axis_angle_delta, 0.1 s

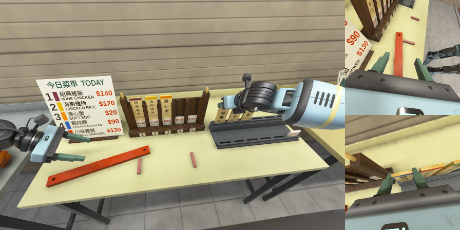R 604 -304 981, 69 0 -72, 0 -100 0, 51. L 468 284 941, 9 -79 -61, -99 -11 0, 69. Base. Head -7 44. Camera 172 -9 1364, 71 -8 -69, -11 -99 0

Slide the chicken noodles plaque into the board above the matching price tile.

right position: 0.0 0.0 0.7; gripper: 4.0
base: 0.0 0.0 0.0
